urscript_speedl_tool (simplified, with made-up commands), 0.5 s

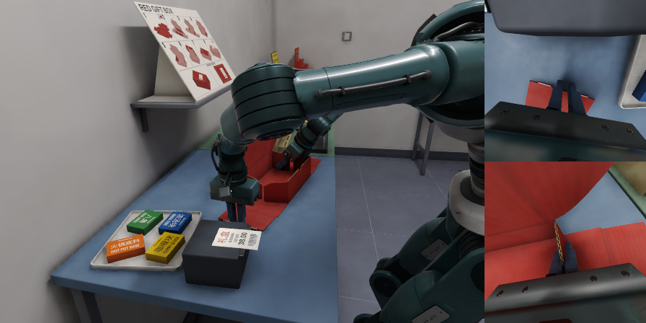R 115 434 1001, -55 78 30, 48 0 88, 2. L -31 438 658, 3 100 2, -92 2 40, 12. Base. Camera 453, -2 38 92, 100 4 0

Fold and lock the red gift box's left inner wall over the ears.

right: speedl(in_tool([0.001, -0.001, 0.000, 0.01, 0.00, -0.01]), a=5)
right: rq_move(255)
left: speedl(in_tool([-0.017, 0.002, -0.034, 0.41, -0.53, 0.35]), a=5)
left: rq_move(227)
set_base([0.000, 0.000, 0.000])
